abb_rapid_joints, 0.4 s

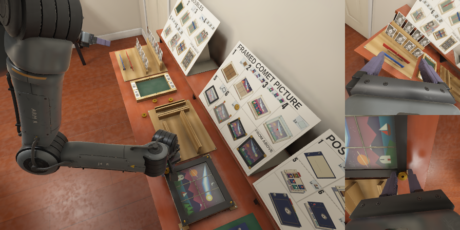R joints -29 -5 41 108 -64 -73 -51, 166 -393 36, 0 0 -100, -97 26 0, 31. L joints -38 32 8 115 -18 -12 -128, 394 327 172, 80 -26 -53, -8 -94 34, 94. Torso joints 606. Base. Camera -54 -654 807, 44 45 -78, 71 -70 -1
T_ROB_R: MoveAbsJ [-29.3,-5.0,40.9,107.8,-63.6,-73.0,-51.2], vmax, fine, tool0;
T_ROB_R: g_MoveTo 30.6;
T_ROB_L: MoveAbsJ [-37.8,32.4,7.6,115.2,-18.4,-12.3,-127.6], vmax, fine, tool0;
T_ROB_L: g_MoveTo 94.0;
Set_torso [606.0];
Set_base [0.0,0.0,0.0];

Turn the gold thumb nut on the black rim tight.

T_ROB_R: MoveAbsJ [-30.7,-1.0,38.1,107.5,-66.7,-70.9,-57.5], vmax, fine, tool0;
T_ROB_L: MoveAbsJ [-37.9,32.4,7.6,115.3,-18.5,-12.4,-127.5], vmax, fine, tool0;
Set_base [-0.1,0.0,0.0];
